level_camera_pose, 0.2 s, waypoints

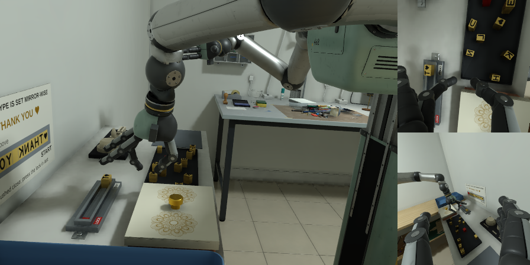R -10 28 1110, -44 7 -89, -88 12 45, 126, tips 0 -75 145, 23 74 147, 0 74 147, -23 74 147. L -95 280 683, -15 96 26, 99 14 3, 25, tips 0 22 145, 23 -102 130, 0 -21 147, -23 -99 133. Base. Camera 1152, 2 27 96, 100 -7 0
R498507528456507411412512545126t500500500i500500500m500500500r500500500 L476570421485596526599514503025t500500500i500500500m500500500r500500500 B500500500

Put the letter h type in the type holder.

R497507528455507411412512545126 L490571421482596522598517503025i500501500r500496496
